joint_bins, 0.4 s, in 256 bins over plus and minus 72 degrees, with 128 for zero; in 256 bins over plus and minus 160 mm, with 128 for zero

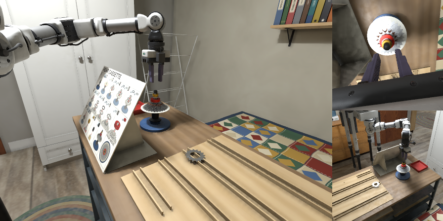R joints -57 100 83 99 80 96 50, 748 61 227, 0 0 -100, 100 -4 0, 32. Torso joints 686. Base. Camera 345 -548 377, 56 74 -38, 80 -60 3

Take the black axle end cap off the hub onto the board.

128 129 129 128 127 127 128 74 128 128 128 128
